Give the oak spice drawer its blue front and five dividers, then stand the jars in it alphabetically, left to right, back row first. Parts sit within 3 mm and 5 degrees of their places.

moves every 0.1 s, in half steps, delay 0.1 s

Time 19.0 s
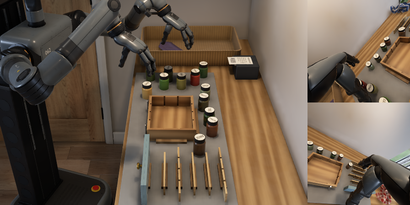C533 R482672571500600500593500463096t517487622i529606624m506607625r482607621e407654514 L522693661499600501407499537096t517513622i529394623m506393625r482393621e458702727

hold
B500500505
B499500519
R500500502 L500500502 B499500537
L499500506 B498500553
B498500562
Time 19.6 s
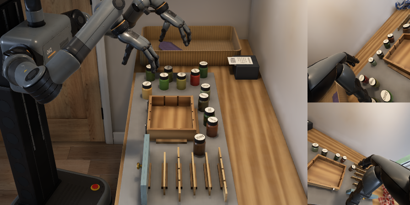C533 R486672579500600500595500470096t517487622i529606624m506607625r482607621e413654516 L519693672499600501405499530096t517513622i529394623m506393625r482393621e453702731

L499500504 B498500564
R500500502 B498500559
R500500498 B498500549
B499500535
L500500496 B500500517
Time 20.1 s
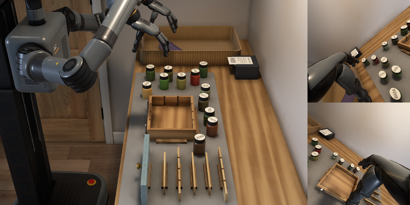C533 R494672606500600499600500491096t517487622i529606624m506607625r482607621e438654529 L506693704499600500400499509096t517513622i529394623m506393625r482393621e428702747

R500500496
R501500494 L503500494
L500498496
hold
hold
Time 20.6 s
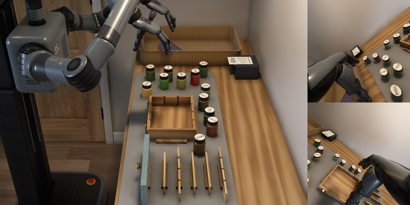C533 R495672607500600500600500493096t517487622i529606624m506607625r482607621e441654531 L505693705499600501400499507096t517513622i529394623m506393625r482393621e425702749

hold
hold
Rt500501500i500499500m500499500r500499500
R500502500t500506502i499494501m500493500r501493500
Rt500511502i499489501m500488500r501488500
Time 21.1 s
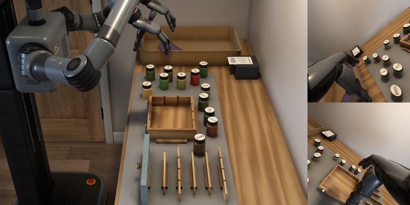C533 R495672607500600500600500493096t517488622i529605624m506606625r482606621e441654531 L505693705499600500400499507096t517513622i529394623m506393625r482393621e425702749

Rt500515501i499486501m500488500r501489500
Rt500512500i499488500m500488500r501489500
Rt500509499i499489500m500488500r501488500
Rt500510500i499489500m500488500r501488500
Rt500513500i499488500m500488500r501488500
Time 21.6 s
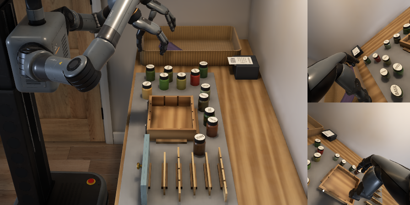C533 R495672607500600500600500493063t517507624i527585625m506586625r484586621e441654531 L505693705499600500400499507096t517513622i529394623m506393625r482393621e425702749

Rt500512500i499488500m500488500r501488500
Rt500510500i500495500m500490500r501490500
Rt500503500i500495500m500495500r500495500
Rt500502500m500497500r500497500
R498500500502500500500t500499500i500499500m500499500
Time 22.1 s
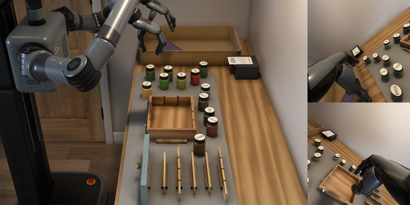C533 R495672607500600499600500493035t517520624i526572625m506571625r485571621e441654531 L505693706499600500400499507096t517513622i529394623m506393625r482393621e425702749

R496502504506500503500t500507499i500496499m500497499
R491506509512502505500t500502500i500499500m500499500e494498495
R487508513517502510500t500505499i500497499m500498499e491500491
R481508516523504512500t500499500i500501500m500501500e489502489
R476506522529506515500e485502485
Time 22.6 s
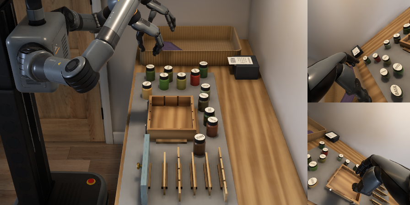C533 R492673610495599510599506492027t517525623i525568624m506569624r485570621e440654529 L505693706499600500400499507096t517513622i529394623m506393625r482393621e425702749

R472504526534508519500e485506485
R467502529540510524500e481506482
R465496533548514528500e476506478
R463486535553520535500e472504475
R463476533557524539500e470504477
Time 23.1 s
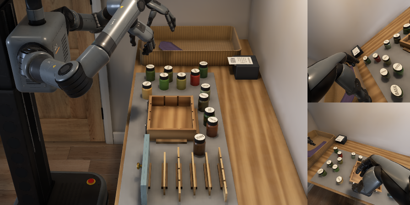C533 R483673620478585548594531488030t517523623i526570624m506570624r485570621e435656525 L505693706499600500400499507096t517513622i529394623m506393625r482393621e425702749

R467464531560528545500e466504475
R475452528564534552500e464504475
R486440521567540560500e462504475
R499430510569544566500e460502476
R516422497570548572500e456500476
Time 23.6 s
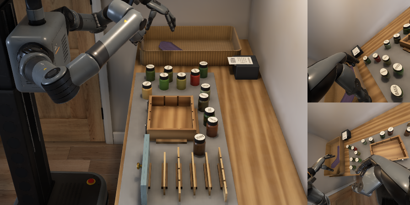C533 R476658629474528592564577494030t517523623i526570624m506570624r485570621e426656518 L505693706499600500400499507096t517513622i529394623m506393625r482393621e425702749

R536420481573552579500e454500478
R558424461573556583500e454500480
R575434440575558587500e451496482
R587450421576560591500e449494484
R597472400576562593500e447492485
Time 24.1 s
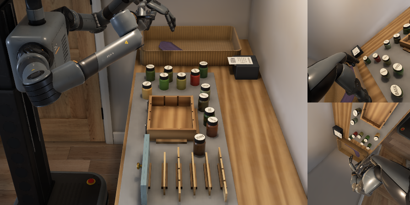C533 R493636619533461586501591541030t517523623i526570624m506570624r485570621e413656512 L505693706499600500400499507096t517513622i529394623m506393625r482393621e425702749

R599496382576562595500e449494488
R596520368578564595500e453490492
R585544357578564591500e450488494
R569568351579566589500e448484496
R549590350577566585500
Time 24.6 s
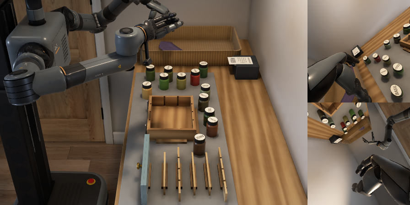C533 R520641581597483517488527596030t517523623i526570624m506570624r485570621e400653510 L505693705499600500400499507096t517513622i529394623m506393625r482393621e425702749

R527602354575566581500
R506612362572566576500
R485614374568566572500
R465614391565566566500
R450610405559564561500
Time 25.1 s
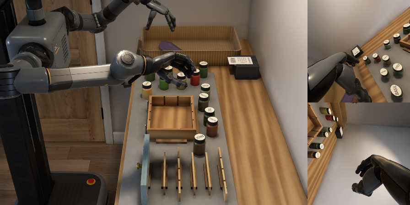C533 R521673542577558473551471581030t517523623i526570624m506570624r485570621e388648510 L505693705499600500400499507096t517513622i529394623m506393625r482393621e425702749

R441602419553560555500
R435592436548556550500
R434582448542552546500
R435568460535546539500
R440556471529540533500
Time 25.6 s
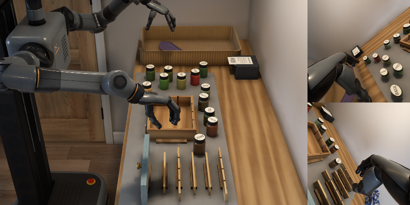C533 R502700523525595482594480527030t517523623i526570624m506570624r485570621e380643513 L505693705499600500400499507096t517513622i529394623m506393625r482393621e425702749

R448546479524534528500
R457534486520528524500
R467524491515522517500
R478516494509514511500
R488508497503506506500
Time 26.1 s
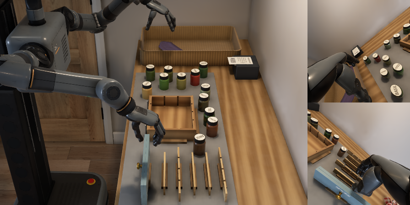C533 R489711519501600498600499497030t517523623i526570624m506570624r485570621e377640514 L505693705499600500400499507096t517513622i529394623m506393625r482393621e425702749

R496502500500502502500
hold
hold
R500514500
R500530500
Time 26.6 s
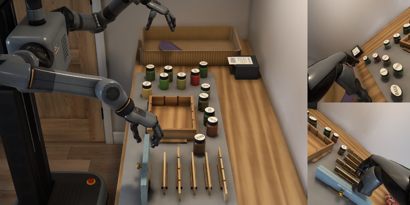C533 R488712519500600499600500495030t517523623i526570624m506570624r485570621e377640515 L505693706499600500400499507096t517513622i529394623m506393625r482393621e425702749

R500540500
R500544500
R500542500
R500532500
R500516500
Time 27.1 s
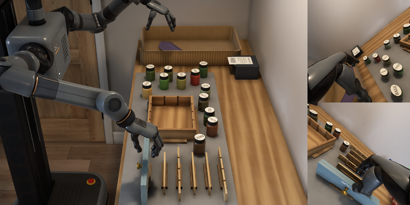C533 R488723519500600499600500495030t517523623i526570624m506570624r485570621e379642513 L505693705499600500400499507096t517513622i529394623m506393625r482393621e425702749

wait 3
R500500500
hold
hold
R496510498
R494522497
R494532497
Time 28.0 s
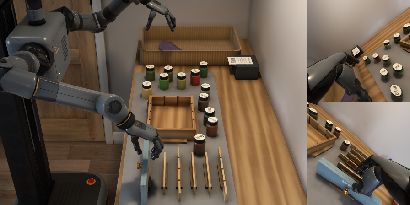C533 R487725519500600499600500495030t517523623i526570624m506570624r485570621e380643513 L505693706499600500400499507096t517513622i529394623m506393625r482393621e425702749

R498538498
R498534498
R498524500
R500512502500500500500
R500504500
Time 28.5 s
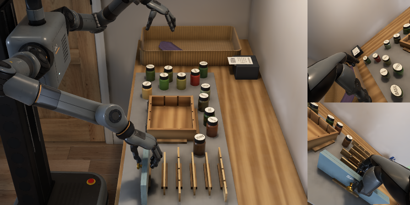C533 R487733518500600499600500496030t517523623i526570624m506570624r485570621e382645511 L505693705499600500400499507096t517513622i529394623m506393625r482393621e425702749

hold
hold
Rt500502500i500498500m500498500r500497500
Rt500504500i500496500m500496500r500495500
Rt500504500m500496500r500494500
Rt500504500i500496500m500496500r501494500
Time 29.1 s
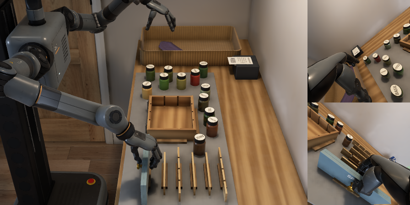C533 R487734518500600499600500495025t517526623i525567624m506567624r486566621e382646511 L505693706499600500400499507096t517513622i529394623m506393625r482393621e425702749

Rt500503500i500496500m500496500r501494500
Rt500503500i500496500m500496500r501494500
Rt500503500i500496500m500496500r501494500
Rt500499500i500496500m500496500r500499499
Ri500496500m500496500
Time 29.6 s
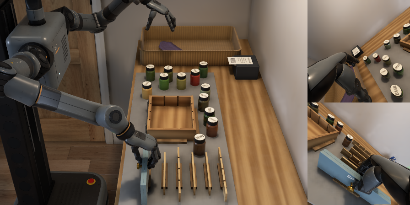C533 R487734518500600499600500496016t517528624i525561625m506561624r486559622e382646511 L505693706499600500400499507096t517513622i529394623m506393625r482393621e425702749

Ri500495500m500495500
Rt500509498i500497499m500499499r500499500
Rt502525493i499490496m500496498r500498499
Rt504537485i499483492m500493496r500496499
Rt505538482i498479490m500489495r500494498
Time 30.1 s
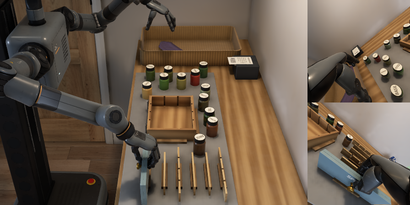C533 R487734518500600499600500496013t517530623i525559625m506560624r486560621e382646511 L505693706499600500400499507096t517513622i529394623m506393625r482393621e425702749

R500496500t505538482i498477489m500487494
R500482500
R500462502
R501436512500500502500
R502416528
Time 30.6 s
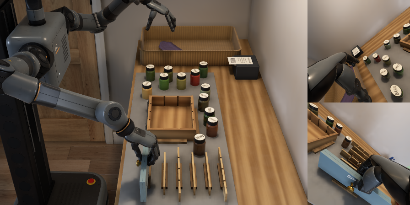C533 R487729519499600499600501495012t517531623i525559625m506559624r486559621e381644512 L505693705499600501400499507096t517513622i529394623m506393625r482393621e425702749

R503426556499500506500
R507450579499500510500
R510474595501500510500
R509490599501500510500
R507496601501500510500
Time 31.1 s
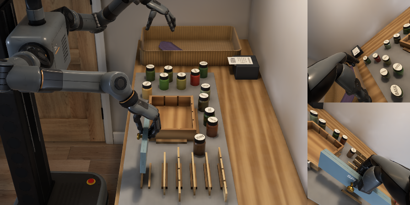C533 R488715538492600499600508495012t517531623i525559625m506559624r486559621e382644512 L505693705499600501400499507096t517513622i529394623m506393625r482393621e425702749

R507496601501500510500
R507498601501500510500e575550490
R509498601501500510500
R509496601501498510500
R507498601501498510500
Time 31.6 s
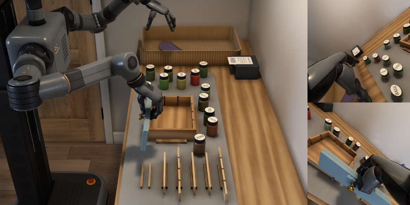C533 R490715566483598500598517495012t517531623i525559625m506559624r486559621e401657509 L505693705499600501400499507096t517513622i529394623m506393625r482393621e425702749

R507498601501500510500
R507498601501500510500
R508498597501500510500e589526544
R507500587501500510500e578518549
R505506563e553514537
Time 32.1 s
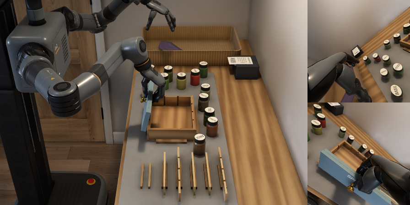C533 R493715593473596500596527495012t517531623i525559625m506559624r486559621e427669517 L505693706499600501400499507096t517513622i529394623m506393625r482393621e425702749

R503510536502500502500
R499508514
hold
hold
hold
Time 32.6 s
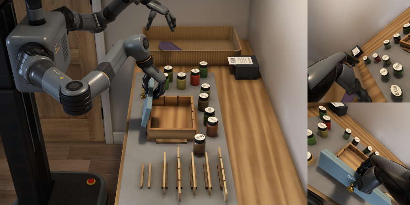C533 R493717600471596501596529495012t517531623i525559625m506559624r486559621e435671523 L505693705499600501400499507096t517513622i529394623m506393625r482393621e425702749

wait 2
R500498500
hold
Rt506537482
hold
R500500500500500502500
R500508498500498502500
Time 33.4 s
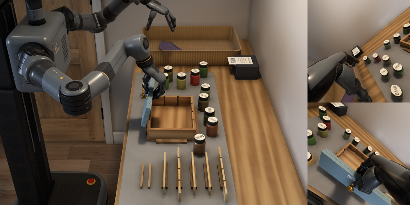C533 R493717600471596501596529495012t517531623i525559625m506559624r486558621e435671523 L505693706499600500400499507096t517513622i529394623m506393625r482393621e425702749

R498518498500496504500
R498518498
R500512498
R504506500
R504500500500500496500
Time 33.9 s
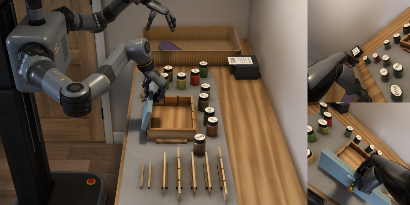C533 R493721600469595500595531497012t517531623i525559625m506559624r486558621e435673523 L505693705499600500400499507096t517513622i529394623m506393625r482393621e425702749

R492496499500500482500
R476496500499500468500
R468500499499500464500
R468502501499500464500
R480506502500500478500
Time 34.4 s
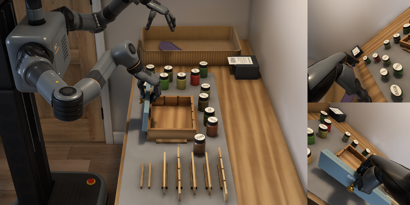C533 R489721600492600499600508498012t517531623i525559625m506559624r486559621e429674519 L505693705499600500400499507096t517513622i529394623m506393625r482393621e425702749

R492508501
hold
hold
hold
hold
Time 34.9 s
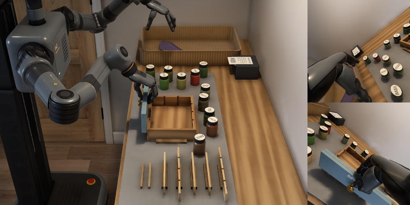C533 R488722600498600500600502498012t517531623i525559625m506559624r486559621e426675517 L505693706499600500400499507096t517513622i529394623m506393625r482393621e425702749

hold
R500510502
R498524502
R498534500
R500538500
R500536500
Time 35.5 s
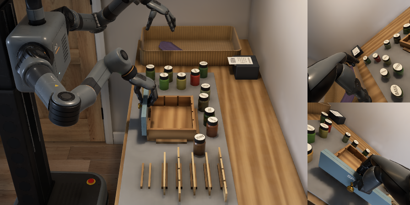C533 R488727600498600499600502498012t517531623i525559625m506559624r486559621e426678517 L505693706499600500400499507096t517513622i529394623m506393625r482393621e425702749

R498530500e498512500
R498520500e498502498
R500510500
R500502500
hold
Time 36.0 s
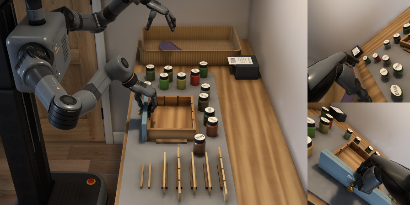C533 R488734600498600499600502498012t517531623i525559625m506559624r486559621e426681517 L505693706499600500400499507096t517513622i529394623m506393625r482393621e425702749

hold
R500502500500500500500t504528489i499482493m500491496r500496498
Rt501510497i500494498m500497499r500499500
Rt500499500i500501500m500501500r500501500
R500500500t500499500i500501500r500501500
R500496500t500499500i500502500m500502500r500502500
R500488500t500499500i500502500m500502500r500503500
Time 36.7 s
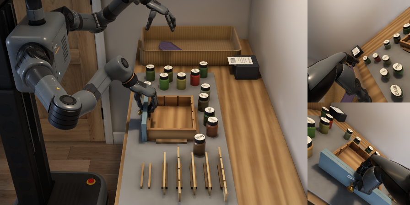C533 R488734600498600499600502498016t517528624i525561625m506560625r486560621e426681517 L505693706499600500400499507096t517513622i529394623m506393625r482393621e425702749

R498472500t500496500i501506500m500506500r499507500
R500456496t500493500i501508500m500508500r499509500
R508446475500498498500t500496500m500507500
R516444449t500499500
R525468422500498498500
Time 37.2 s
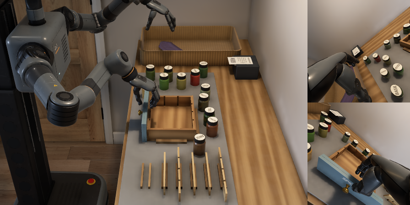C533 R488726598499600499600501498030t517522624i525569625m506569625r485569621e424676516 L505693706499600500400499507096t517513622i529394623m506393625r482393621e425702749

R530496404500496498500
R533512396500496498500
R535514397498496498500
R533514396498496498500
R533512398500498496500
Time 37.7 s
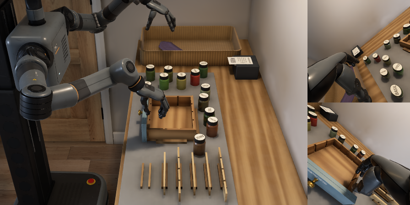C533 R496723572500600499600500502031t517523624i526570625m506570625r485570621e407665509 L505693705499600500400499507096t517513622i529394623m506393625r482393621e425702749

R533512398500498496500
R533512396
R533512396498496498500
R533514396498496496500e496490502
R533514396500498496500
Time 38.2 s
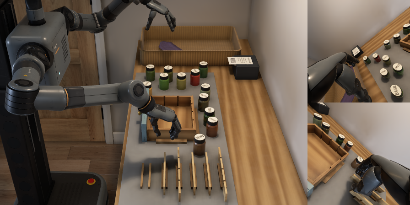C533 R505727544502600499600498505031t517523624i526570625m506570625r485570621e399660508 L505693705499600500400499507096t517513622i529394623m506393625r482393621e425702749

R533512398500498496500
R533516402498496498500
R530520410
R519528441498498498500
R508532473
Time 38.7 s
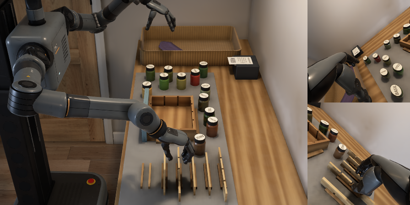C533 R514731516504600499600496508031t517523624i526570625m506570625r485570621e402662508 L505693705499600500400499507096t517513622i529394623m506393625r482393621e425702749

R501520492
hold
R500500502
hold
hold
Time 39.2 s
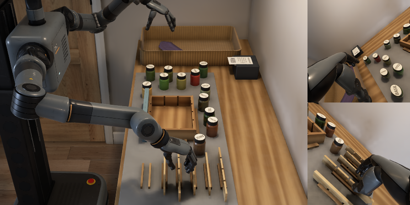C533 R515736513505600499599495509031t517523624i526570625m506570625r485570621e403664508 L505693706499600500400499507096t517513622i529394623m506393625r482393621e425702749

hold
hold
R498510500t500506500i499494500m500495500r500495500
R498522500
R500532500t500503500i500498500m500498500r500495500
R500538500t500509498i500495498m500498499r500498500
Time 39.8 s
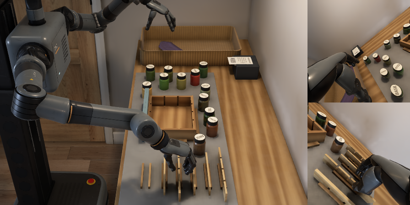C533 R515738513505600498599495509022t517527624i525565625m506566625r486566621e403665508 L505693706499600500400499507096t517513622i529394623m506393625r482393621e425702749

R498534500500500502500t500501500i500499500m500498500
R498524502t500504499i500496500m500498500
R500512500500500500500t501509497i500494498m500497499
Rt500498501i500501500m500499500
Rm500501501
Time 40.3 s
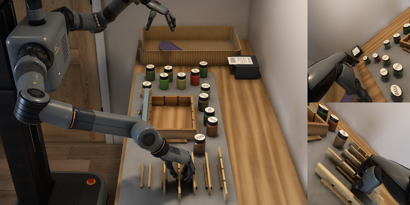C533 R515746513504600499599496509011t517534622i525560624m506563624r486564621e405668508 L505693706499600500400499507096t517513622i529394623m506393625r482393621e425702749

Rm500501501
hold
Ri500501500
hold
hold
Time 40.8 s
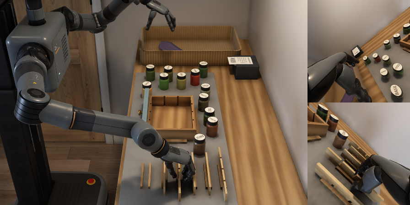C533 R515746513504600499599496509018t517530624i525564625m506564625r486564621e405668508 L505693706499600500400499507096t517513622i529394623m506393625r482393621e425702749

hold
hold
Rt500502500i500499500m500498500r500499500
Rt500506500i500495500m500494500r500495500
Rt500506500
Rt500506500i500495500m500494500r500495500
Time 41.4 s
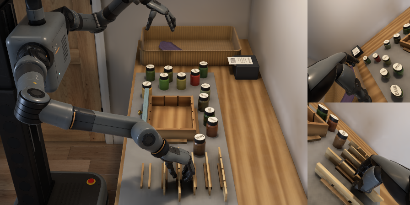C533 R515746513504600499599496509014t517532624i525563625m506561625r486563621e405668508 L505693706499600500400499507096t517513622i529394623m506393625r482393621e425702749

Rt500506500i500495500m500494500r500495500
Rt500506500i500495500m500494500r500495500
Rt500504498i500498499m500499499r501493500
Rt502519492i499491496m500496497
Rt504532483i499483492m500492494
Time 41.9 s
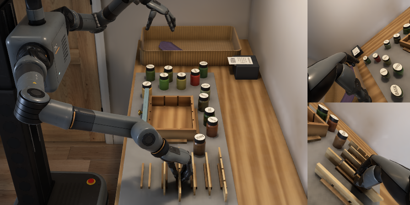C533 R515745513505600499599496509003t517537625i524557625m506555626r487554621e405668508 L505693706499600500400499507096t517513622i529394623m506393625r482393621e425702749

Rt506538479i498479490m500489494r501493497
Rt506536480
R500486500r501492496
R500470502
R501446510
